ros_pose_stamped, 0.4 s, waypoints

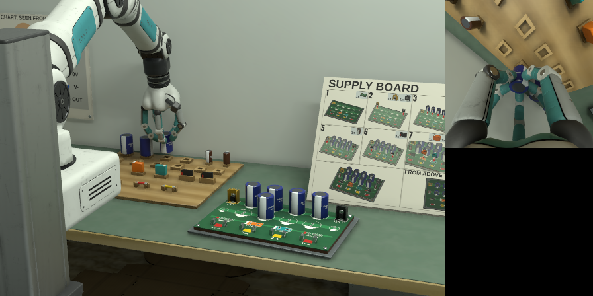R 796 104 78, 18 0 -98, 12 99 2, 27, tips 0 -21 145, 20 -6 145, 13 18 146, -12 19 146, -21 -6 145. Base. Camera -863 -684 607, 89 34 -30, 35 -94 -1
pose: {position: {x: 0.7959, y: 0.1045, z: 0.0775}, orientation: {x: 0.059, y: 0.994, z: 0.005, w: 0.088}}
gripper: {position: 0.0273}
thumb: {thumb_x: 0.0000, thumb_y: -0.0205, thumb_z: 0.1449}
index: {index_x: 0.0202, index_y: -0.0064, index_z: 0.1450}
middle: {middle_x: 0.0133, middle_y: 0.0176, middle_z: 0.1459}
ring: {ring_x: -0.0122, ring_y: 0.0187, ring_z: 0.1455}
little: {little_x: -0.0206, little_y: -0.0064, little_z: 0.1445}
base: {forward: 0.0000, left: 0.0000, turn_left: 0.000}

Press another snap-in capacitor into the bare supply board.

pose: {position: {x: 0.7572, y: 0.0517, z: 0.1277}, orientation: {x: 0.063, y: 0.994, z: 0.003, w: 0.087}}
gripper: {position: 0.0330}
thumb: {thumb_x: 0.0000, thumb_y: 0.0163, thumb_z: 0.1138}
index: {index_x: -0.0252, index_y: 0.0082, index_z: 0.0975}
middle: {middle_x: -0.0168, middle_y: -0.0234, middle_z: 0.0939}
ring: {ring_x: 0.0167, ring_y: -0.0233, ring_z: 0.0945}
little: {little_x: 0.0246, little_y: 0.0079, little_z: 0.0974}
